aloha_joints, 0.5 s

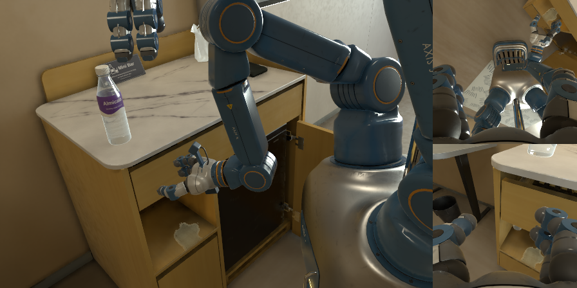R joints -25 60 -14 139 -143 89 -88, 488 -147 754, 91 -31 -27, -32 -95 0, 71, tips 0 -47 116, 15 46 118, -15 46 117. L joints -50 23 -26 63 -9 103 113, 445 56 1149, 0 0 -100, -1 -100 0, 115, tips 0 72 116, 15 -71 117, -15 -71 117. Torso joints 18. Camera 331 531 1247, 6 -86 -51, -100 -3 -8
[-0.868, 0.409, -0.452, 1.104, -0.152, 1.790, 1.975, 1.00, 0.000, 0.072, 0.116, 0.015, -0.071, 0.117, -0.015, -0.071, 0.117, -0.440, 1.041, -0.244, 2.426, -2.500, 1.553, -1.543, 0.62, 0.000, -0.047, 0.116, 0.015, 0.046, 0.118, -0.015, 0.046, 0.117, 0.018]

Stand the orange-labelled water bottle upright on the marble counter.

[-0.868, 0.409, -0.452, 1.105, -0.152, 1.790, 1.975, 1.00, 0.000, 0.072, 0.116, 0.015, -0.071, 0.117, -0.015, -0.071, 0.117, -0.332, 1.462, -0.392, 2.213, -2.725, 1.665, -1.344, 0.62, 0.000, -0.048, 0.116, 0.015, 0.046, 0.118, -0.016, 0.047, 0.117, 0.018]
